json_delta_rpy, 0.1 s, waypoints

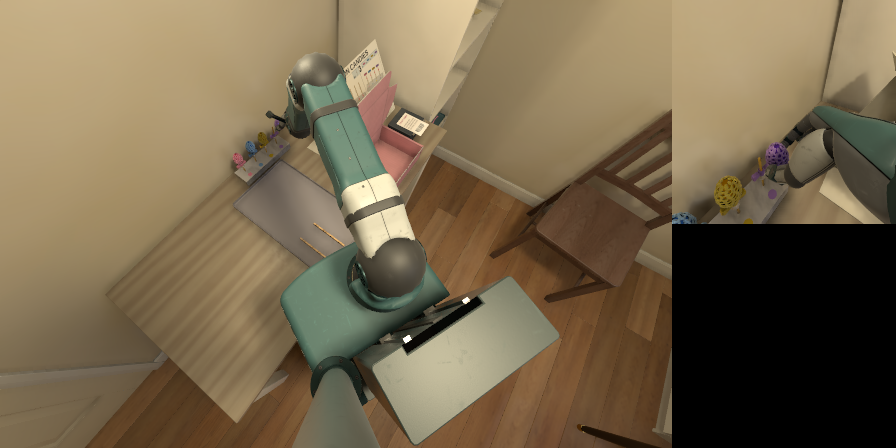R 767 -52 156, 48 43 -76, 67 -74 0, 16, tips 15 24 124, 15 67 125, 7 43 67. Base. Head -30 66. Camera -8 143 943, 36 -20 -91, -49 -87 0

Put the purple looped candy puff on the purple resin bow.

{"arm": {"position": {"x": -1.4, "y": 0.2, "z": -1.1}, "rotation": {"roll": 0.0, "pitch": -0.2, "yaw": 0.0}, "grip": 0.02, "thumb": {"thumb_x": 0.2, "thumb_y": 4.4, "thumb_z": -0.7}, "index": {"index_x": 0.5, "index_y": -3.4, "index_z": -1.1}, "middle": {"middle_x": -0.1, "middle_y": 0.0, "middle_z": -0.1}}, "head": {"pan": 0.1, "tilt": -0.3}}
